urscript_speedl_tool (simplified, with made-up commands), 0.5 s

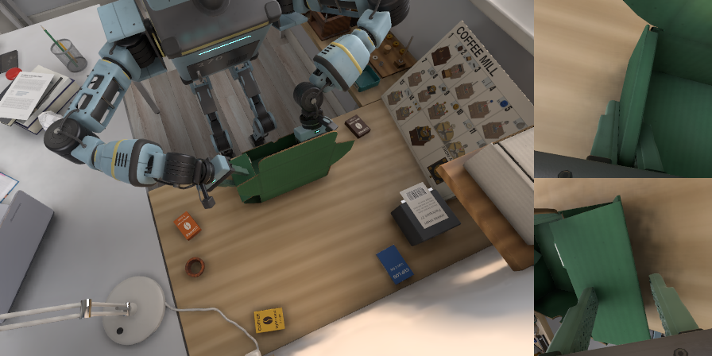R -134 750 333, 54 81 23, -75 59 -31, 52. L 120 794 417, 20 85 -49, -92 -1 -40, 9. Base. Camera 816, -5 91 40, 100 6 0

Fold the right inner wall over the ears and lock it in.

right: speedl(in_tool([0.000, -0.100, 0.030, -0.34, 0.01, -0.01]), a=5)
right: rq_move(135)
left: speedl(in_tool([0.000, 0.000, 0.000, 0.00, 0.00, 0.00]), a=5)
left: rq_move(243)
set_base([0.000, 0.000, 0.000])
